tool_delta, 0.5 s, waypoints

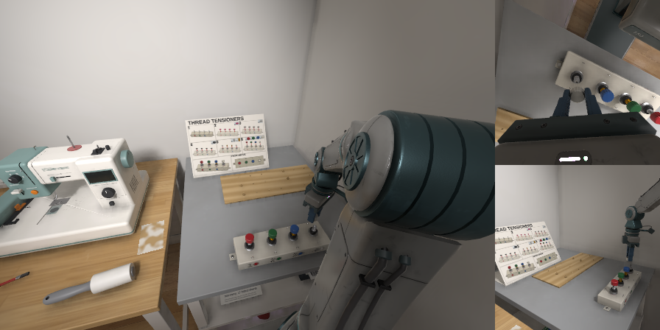R 226 508 429, 0 100 1, -73 1 -68, 27. Base. Camera 633, 0 57 82, 100 0 0

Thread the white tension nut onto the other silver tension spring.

R513500508500501500473 B500500500
